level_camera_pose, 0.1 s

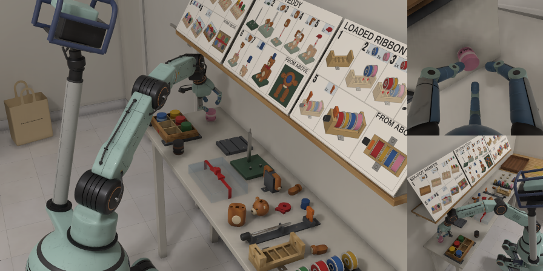R 23 981 2053, 26 89 38, 44 -46 77, 46, tips 0 -31 146, 26 15 146, -27 15 147. Base. Camera 1065, 0 48 87, 100 0 0
R506745763526589538544454577046t500500500i500500500m500500500 B500500500

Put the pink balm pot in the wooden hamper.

R506749764522592533546461579052t500497500i503502500m497502500
